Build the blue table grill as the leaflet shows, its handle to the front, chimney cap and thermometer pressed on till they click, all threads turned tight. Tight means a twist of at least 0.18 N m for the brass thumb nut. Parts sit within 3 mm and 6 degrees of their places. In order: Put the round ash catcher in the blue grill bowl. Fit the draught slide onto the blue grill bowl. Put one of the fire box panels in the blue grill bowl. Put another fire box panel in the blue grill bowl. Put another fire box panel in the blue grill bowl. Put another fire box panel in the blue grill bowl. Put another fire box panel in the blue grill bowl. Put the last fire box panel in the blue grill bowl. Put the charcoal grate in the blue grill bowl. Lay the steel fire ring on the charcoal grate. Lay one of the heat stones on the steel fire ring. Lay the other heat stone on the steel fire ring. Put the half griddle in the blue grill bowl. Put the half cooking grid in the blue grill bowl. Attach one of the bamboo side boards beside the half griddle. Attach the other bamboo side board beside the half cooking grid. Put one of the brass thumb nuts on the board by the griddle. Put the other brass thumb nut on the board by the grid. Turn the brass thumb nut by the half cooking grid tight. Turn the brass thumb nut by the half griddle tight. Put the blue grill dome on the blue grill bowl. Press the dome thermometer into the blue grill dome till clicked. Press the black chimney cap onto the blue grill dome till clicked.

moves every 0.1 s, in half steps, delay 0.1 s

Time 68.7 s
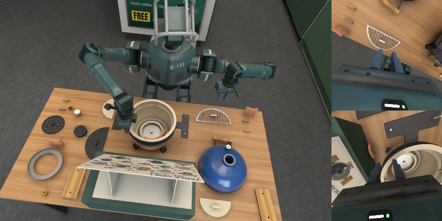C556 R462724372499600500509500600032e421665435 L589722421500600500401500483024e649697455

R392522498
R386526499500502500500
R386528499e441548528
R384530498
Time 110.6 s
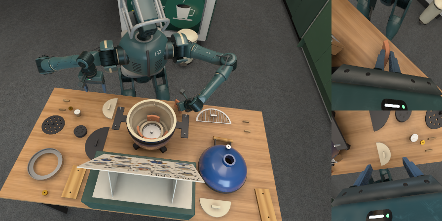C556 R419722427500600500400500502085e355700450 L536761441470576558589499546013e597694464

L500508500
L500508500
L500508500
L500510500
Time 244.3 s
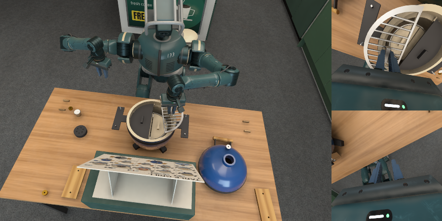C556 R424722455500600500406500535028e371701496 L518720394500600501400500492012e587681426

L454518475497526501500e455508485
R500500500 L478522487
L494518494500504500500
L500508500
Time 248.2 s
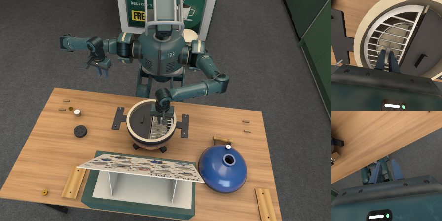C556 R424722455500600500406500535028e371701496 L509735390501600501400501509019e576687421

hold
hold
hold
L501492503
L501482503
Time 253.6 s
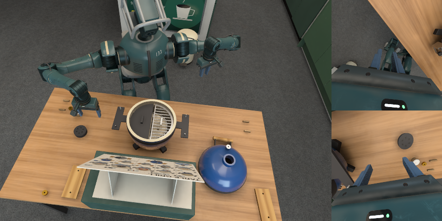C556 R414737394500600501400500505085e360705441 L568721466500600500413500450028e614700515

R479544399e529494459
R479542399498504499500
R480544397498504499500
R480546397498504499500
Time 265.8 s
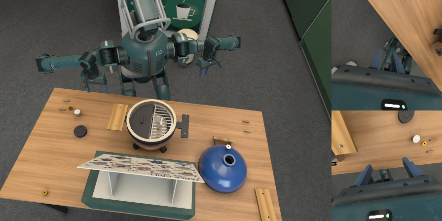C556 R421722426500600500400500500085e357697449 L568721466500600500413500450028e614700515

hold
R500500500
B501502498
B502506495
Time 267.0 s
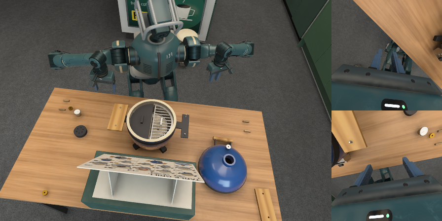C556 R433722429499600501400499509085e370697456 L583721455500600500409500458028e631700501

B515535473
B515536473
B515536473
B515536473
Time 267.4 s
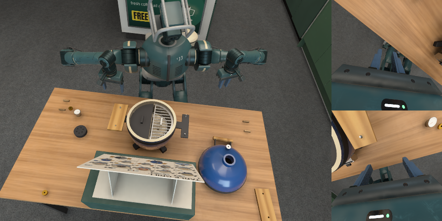C556 R443722430499600501402499518085e382697463 L595721444500600500406500466028e647700486

B515535473
B514534474
B513532476
B511529478
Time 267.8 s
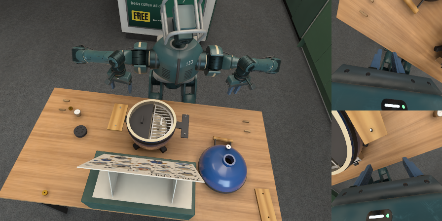C556 R454722431499600501403499526085e396697469 L606721431500600500403500474028e661700469

B510526480
B509523482
B508519486
B506516489
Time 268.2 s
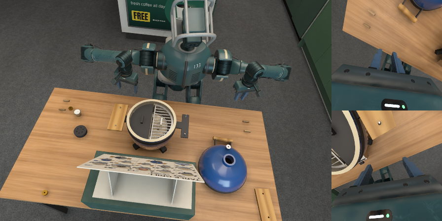C556 R462722431499600501405499531085e406697472 L613721423500600500402500480028e671700456

B505512492
B503507495
hold
hold
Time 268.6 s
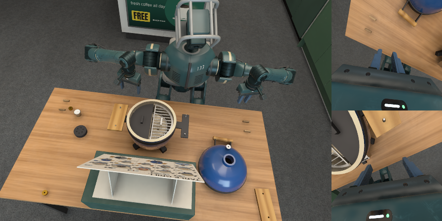C556 R465722431499600501406499534085e411697473 L616721419500600500402500482028e676700450

hold
hold
L501502498500500500540
L505506484498500499540
L509512466496502500540
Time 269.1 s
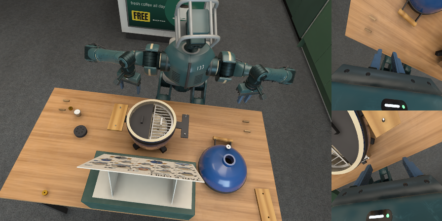C556 R464722431499600501406499533085e411697473 L616721419500600500402500482028e675700450

L517522438491504499540
L524530410487504499540
L529536394483506497538
L530540388481506496500
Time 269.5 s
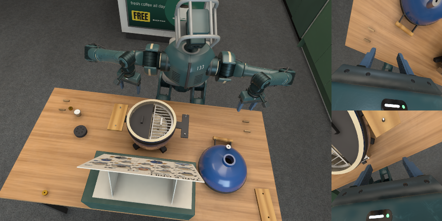C556 R464722431499600501406499533085e411697473 L621727403501600493401500484069e675702448

L531540383483506497500
L532540381482506499500e491502476
L532540381480506498500e491500476
L531538383480506498500
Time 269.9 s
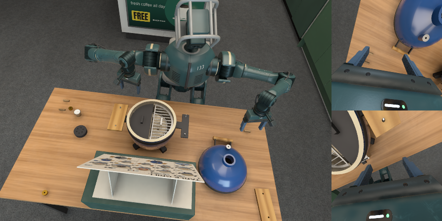C556 R464722431499600501406499533085e411697473 L628737377502598481401500489093e673703442

L529540382480506498500
L532540381480506498500
L532540381482506499500
L531542383481506500500
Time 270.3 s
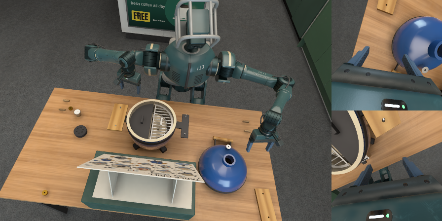C556 R464722431499600501406499533085e411697473 L634744355502595470400500493093e670704435

L530546385481504500500e471508455
L528546388482504499500
L525544396482506499500
L523542408484504500500
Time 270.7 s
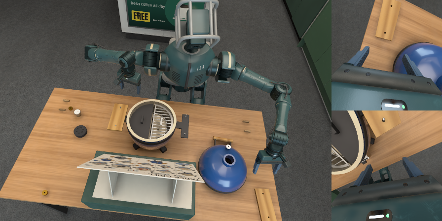C556 R464722431499600501406499533085e411697473 L640755330501591458400500497093e663706424

L518530431488502500500
L511520455491502499500
L503508479
hold
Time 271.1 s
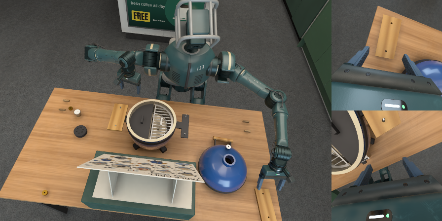C556 R464722431499600501406499533085e411697473 L645762315500587451400500500093e656710416

hold
hold
L501500498
hold
hold
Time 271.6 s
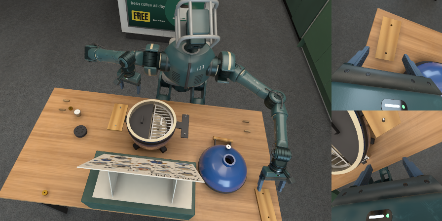C556 R464722431499600501406499533085e411697473 L645762314500587450400500500093e656711416

hold
B499501499
B498505495
B496510490
B494516484
B491521479
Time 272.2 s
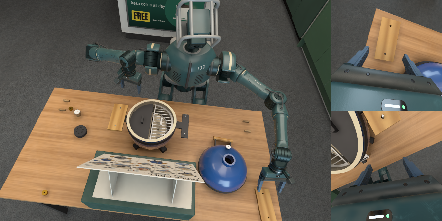C556 R466722433499600501406499535085e413697476 L644762313500587450400500501093e657711415

B490525475
B488528471
B487531468
B486534465
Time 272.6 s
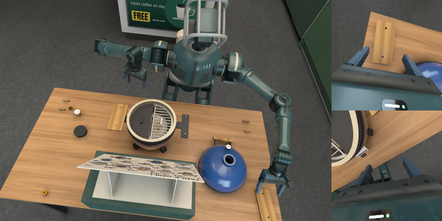C556 R473722442499600501409499542085e424697489 L642762310496587450400500509093e662711410

B486536464
B486537463
B486536464
B487534466
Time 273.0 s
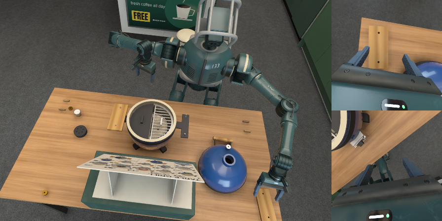C556 R484722455499600501414499552085e441697508 L638762305490587451402500520093e669711402

B487532467
B488531469
B489527472
B491523476
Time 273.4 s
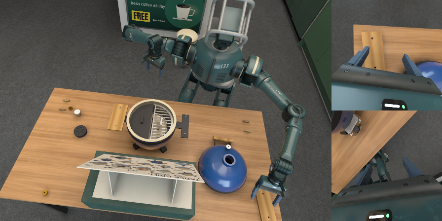C556 R498722467499600501421499561085e462697525 L633762300485587452405500531093e675711392

B493518481
B494514486
B496509491
hold
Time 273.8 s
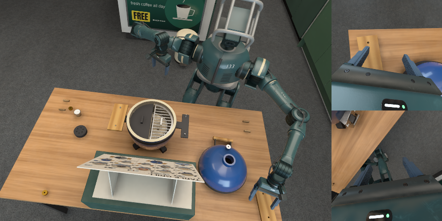C556 R504722472499600501424499565085e470697530 L631762298482587453407500536093e677711389

hold
hold
hold
hold
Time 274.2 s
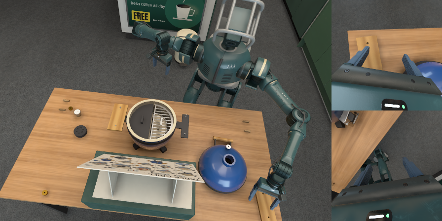C556 R505722472499600501424499565085e471697531 L630762298482587453407500536093e677711389

L508502507508494498494
L517504518518488494500
L531504530530478493500
L542506542543470491500
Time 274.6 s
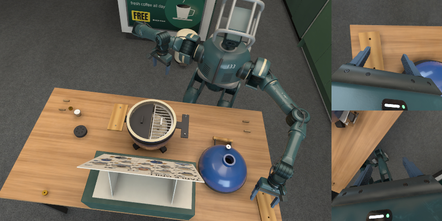C556 R505722472499600501424499565085e471697531 L633763301487591461405500530087e677710388

L547506550550466491500
L543508549549466492500
L532504536535474496500
L521502524523484497500
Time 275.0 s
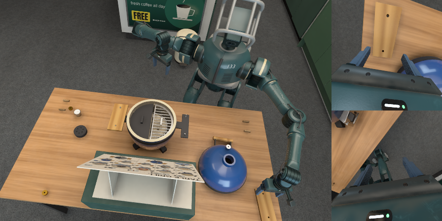C556 R505722472499600501424499565085e471697531 L643764311499600493400499505087e670708386

hold
L502502504503498499500
hold
hold
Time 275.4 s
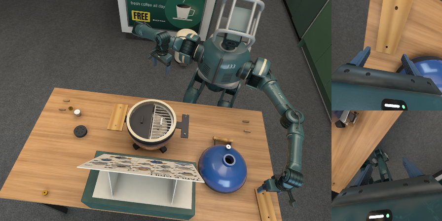C556 R505722472499600501424499565085e471697531 L644764313500600500400500500087e667708385

hold
L500510500
L500522500
L500536500
L500548500
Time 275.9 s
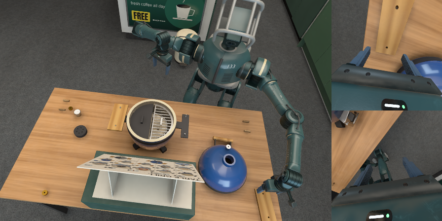C556 R505722472499600501424499565085e471697531 L644766313500600500400500500087e667709385

L500550500
L500544500
L500532500
L498518499
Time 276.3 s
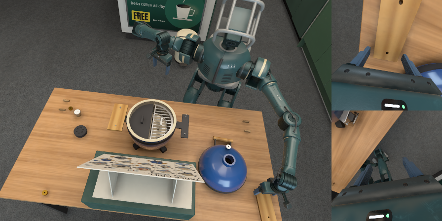C556 R505722472499600501424499565085e471697531 L645778313500600500400500500087e666714385

L500510500
hold
hold
L500500500500500500460
L500500500500500500460
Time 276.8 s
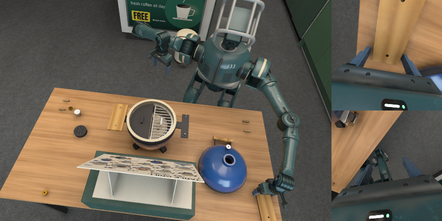C556 R505722472499600501424499565085e471697531 L645779313500600500400500500087e666715385

L500500500500500500460
L500500500500500500460
L500500500500500500490
L500500500501500498490
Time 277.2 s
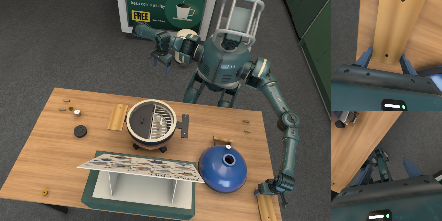C556 R505722472499600501424499565085e471697531 L645779313500600500400500500073e666715385

L500500500501500498490
L500500500
L500500500502500501500
hold
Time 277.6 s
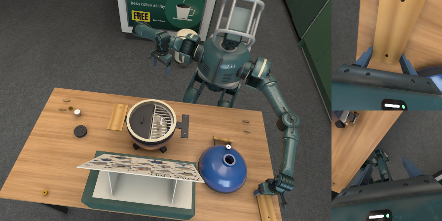C556 R505722472499600501424499565085e471697531 L645779313500600500400500500073e666715385

hold
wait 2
L500496500
L499488502
L499474502
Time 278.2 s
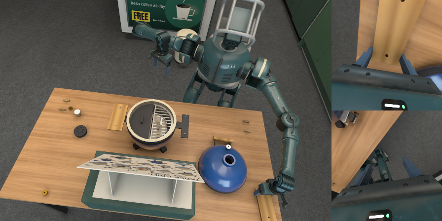C556 R505722472499600501424499565085e471697531 L645779313500600501400500500073e665715385

L500462504
L491450518
L484438535
L475428557500502500500
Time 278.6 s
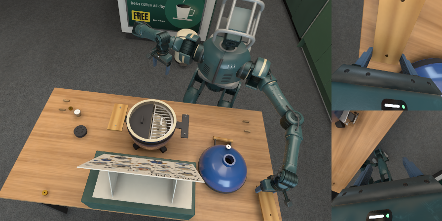C556 R505722472499600501424499565085e471697531 L643768317500600500400500500073e672710386

L468424572500504500500
L464426583500504500500
L461430588500504500500
L458436594
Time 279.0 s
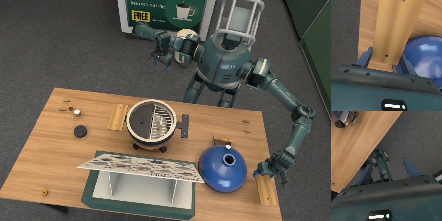C556 R505722472499600501424499565085e471697531 L635752335501600499400501503073e683704391

L456444600502504501500e530476520
L455450601502504501500
L454452603502504501500
L452452602502504501500
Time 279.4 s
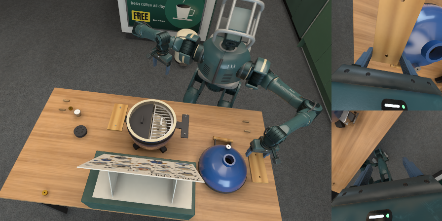C556 R505722472499600501424499565085e471697531 L626741354501600499400501505073e687700394

L452454602502504501500
L453454605500504500500
L453452605500504500500
L457456595502504501500
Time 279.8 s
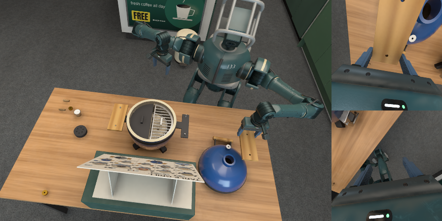C556 R505722472499600501424499565085e471697531 L616731376501600498400501508073e687696395

L460460586502504501500e469464493
L470470566
L480482541502502501500
L490492520
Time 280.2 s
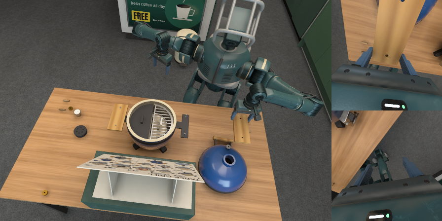C556 R505722472499600501424499565085e471697531 L609723392500600498400500510073e681690393

hold
hold
hold
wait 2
B501497500
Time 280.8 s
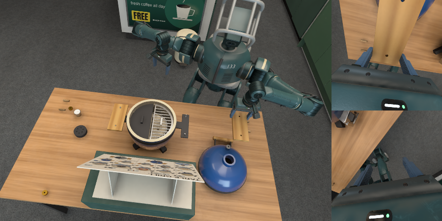C556 R505722472499600501424499565085e471697531 L608723394500600499401500510073e680689393

B502493500
B504489500
B506485501
B508481501
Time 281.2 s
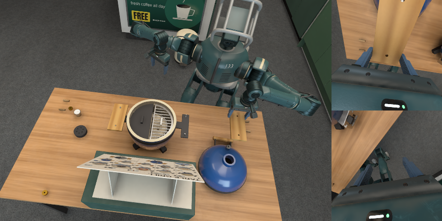C556 R500722473499600501424499565085e466697531 L604723394500600499401500510073e676689394

B509476501
B510473500
B511470500
B511468501
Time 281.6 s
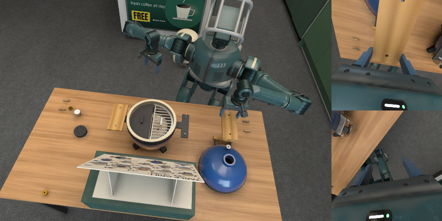C556 R488722474499600501424499565085e453697532 L591723395500600499401500510073e663689395

B512466501
B513465501
B513464501
B514463501
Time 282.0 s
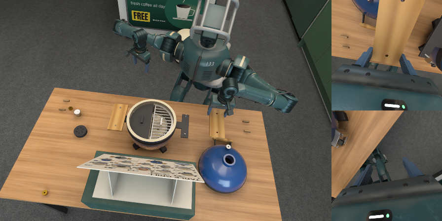C556 R473722475499600501424499565085e441697533 L577723397500600499400500510073e651689396

B514463501
B513464501
B512466501
B512468501
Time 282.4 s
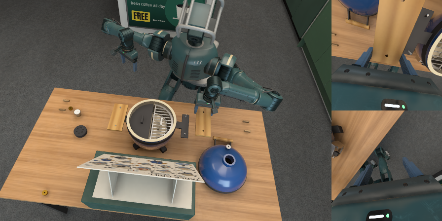C556 R456722476499600501424499565085e424697535 L560723399500600499400500510073e634689398

B511470501
B510473501
B509476500
B507480500
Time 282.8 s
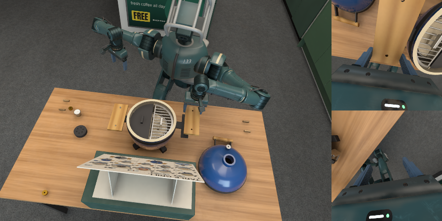C556 R442722477499600501424499565085e409697536 L547723400500600499400500509073e620689400

B506484500
B504488501
B503493501
hold
